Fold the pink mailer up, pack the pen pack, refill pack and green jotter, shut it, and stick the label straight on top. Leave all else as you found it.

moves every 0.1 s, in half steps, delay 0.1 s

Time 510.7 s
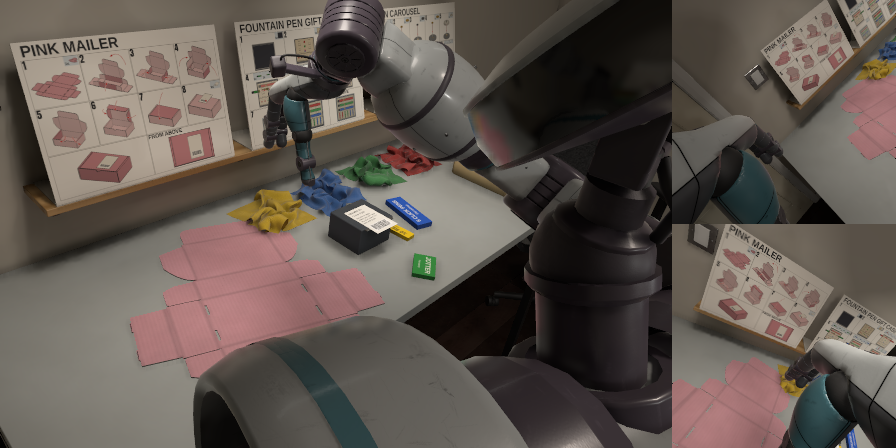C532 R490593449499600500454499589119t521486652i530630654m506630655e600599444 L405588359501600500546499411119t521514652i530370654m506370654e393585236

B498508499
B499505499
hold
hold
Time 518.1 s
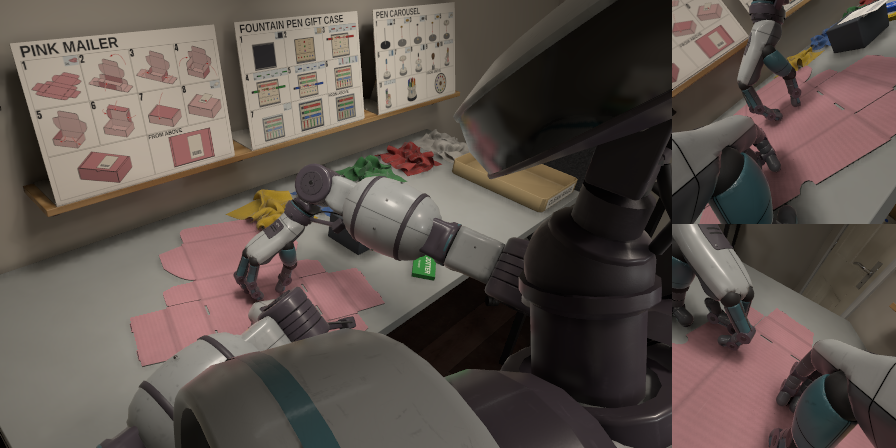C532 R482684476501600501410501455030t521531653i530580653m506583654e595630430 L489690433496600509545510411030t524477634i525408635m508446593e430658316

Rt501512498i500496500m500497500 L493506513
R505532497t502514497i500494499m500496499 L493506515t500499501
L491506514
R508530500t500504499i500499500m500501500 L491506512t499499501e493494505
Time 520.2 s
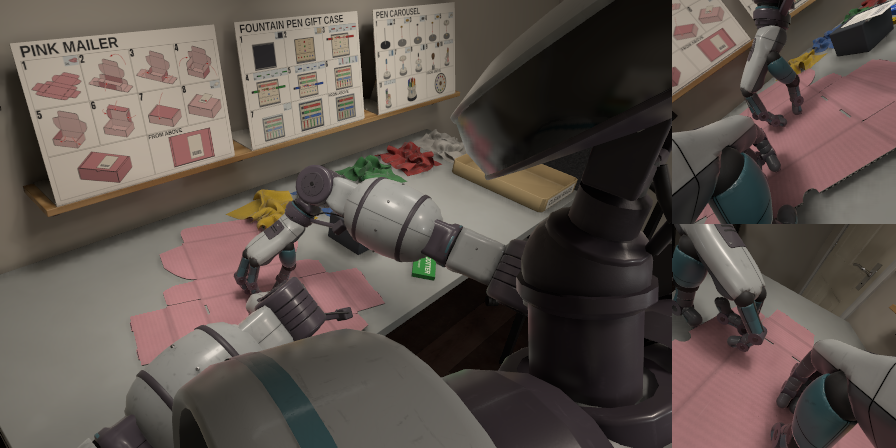C532 R482684475500600501410500455021t522538652i529578653m506581654e596631429 L487688435495599509545510411029t524476634i525408635m508446593e429656318

L492482517
L490476520t500495496
L489474524
L492478521t500502502
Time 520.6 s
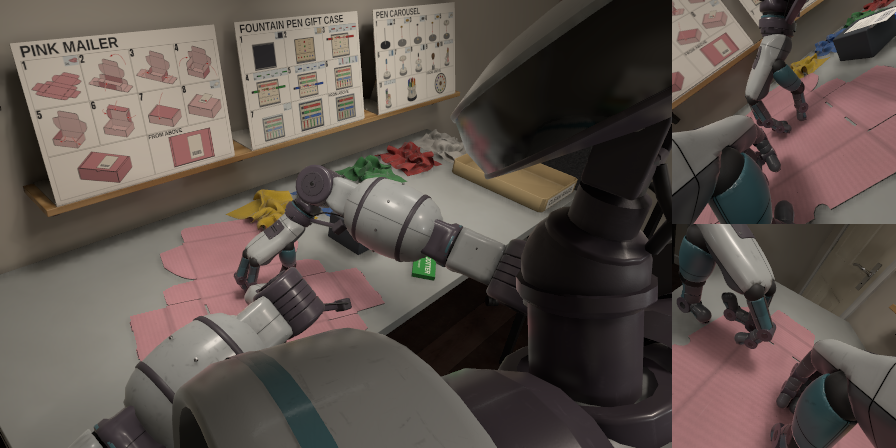C532 R482684475500600501410500455022t522537652i529578653m506582654e596631429 L486684438495599509545511411025t524472630i525408635m508446593e429655320

L489476522t500504503
L486476526t500504503e492482521
L486478530
L490488520
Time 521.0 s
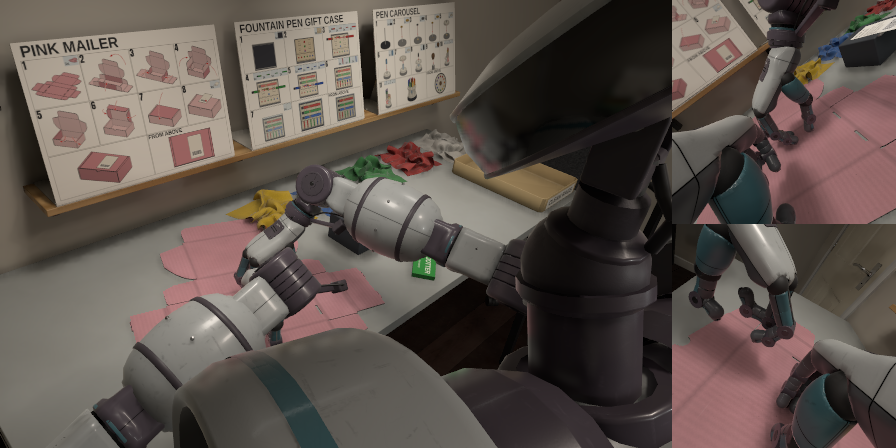C532 R482684475500600500410500455022t522537652i529578653m506582654e596631429 L484678443495599509545510411029t524476633i525408635m508446593e428651325

hold
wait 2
L499502504
L499502506
L500504508
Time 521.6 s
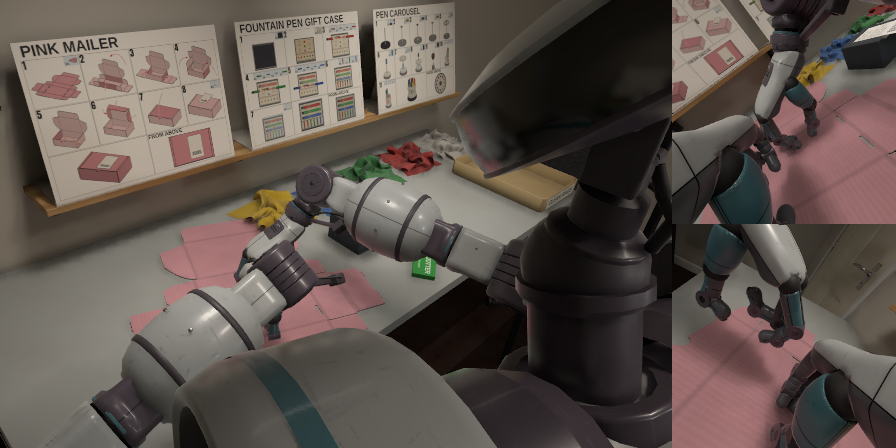C532 R482684475500600500410500455022t522537652i529578653m506582654e596631429 L483677444495599509545510411029t524476633i525408635m508446593e428651326

hold
hold
hold
L511514476500502500500
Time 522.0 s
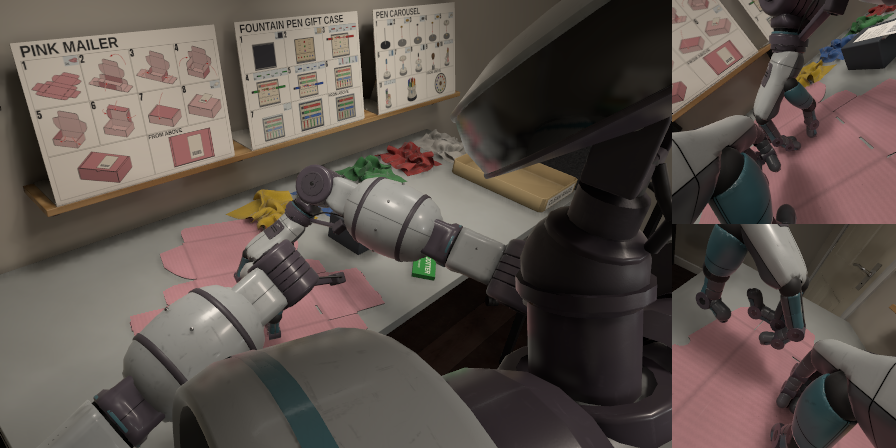C532 R482684475500600500410500455022t522537652i529578653m506582654e596631429 L483677444495599509545510411029t524476633i525408635m508446593e428651326

L525526450
L527536446
L521538457e501516467
L511542476e499510475
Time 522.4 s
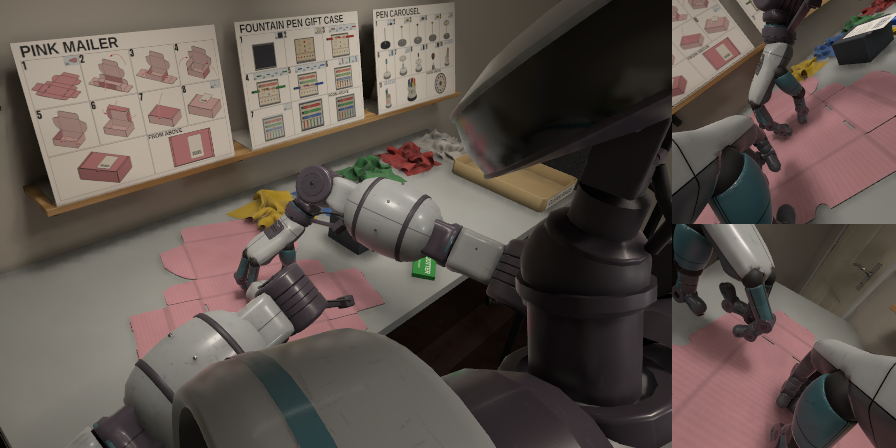C532 R482684475500600501410500455022t522537652i529578653m506582654e596631429 L488682435495599510544511411029t524476633i525408635m508446593e428655320

L506542491e503510484
L502538498
L500528502
L499514504
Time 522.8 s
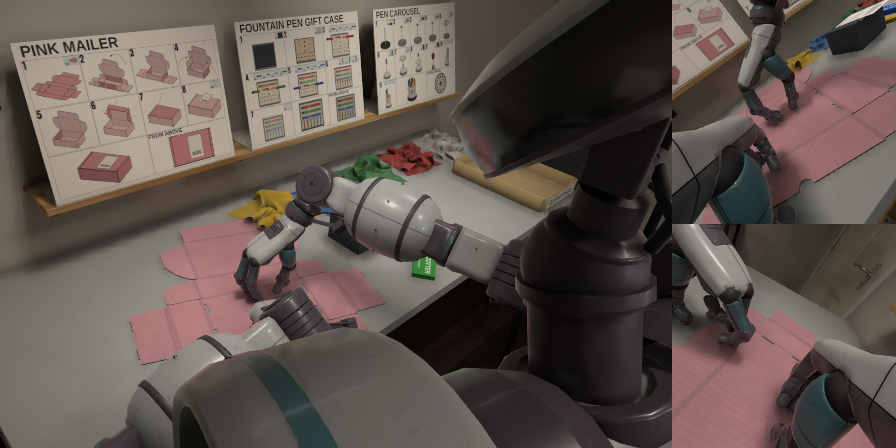C532 R482684475500600500410500455022t522537652i529578653m506582654e596631429 L489690432495599509544511411029t524476633i525408635m508446593e429657316

hold
hold
L496506509
L493506515
L490506518
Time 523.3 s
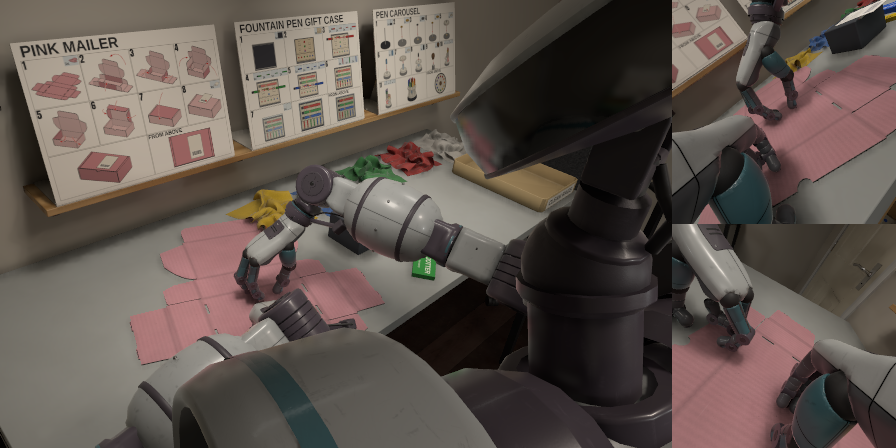C532 R482684475500600501410500455022t522537652i529578653m506582654e596631429 L489691433495599509544510411029t524476633i525408635m508446593e429658316

L490506516t501501501
L493506515
L493506515
L493506515
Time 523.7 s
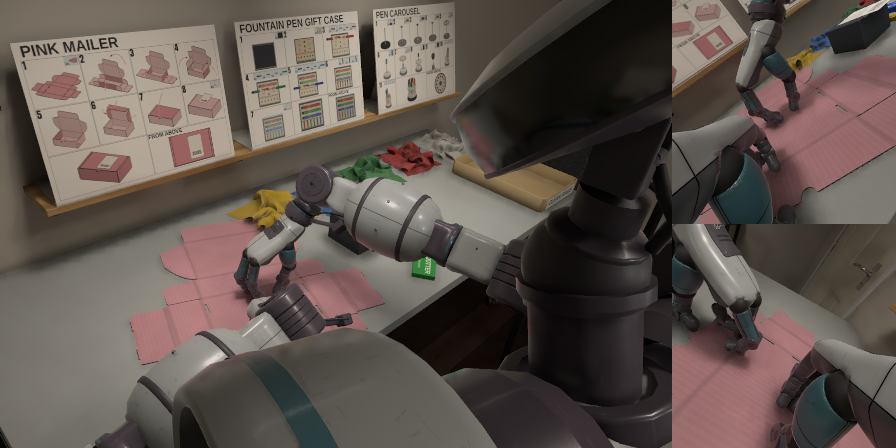C532 R482684475500600501410500455022t522537652i529578653m506582654e596631429 L488690435496599509544510411030t524477633i525408635m508446593e429657317

L493508515
L493508513t500498500
hold
Lt501496500
Lt501496499
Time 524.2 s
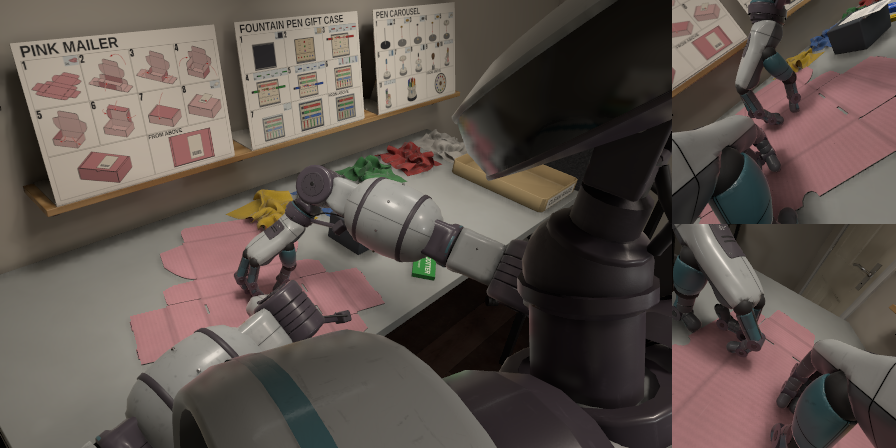C532 R482684475500600501410500456022t521537652i529578653m506582654e596631429 L487690436496600509544510411031t524478635i525408635m508446593e429657318

Lt501495499
L494508511t501495498
L493504513t501494498
L493500513t501494497
L493496513t501493497
L493492513
L493488513t500492496
L493492513t500492495
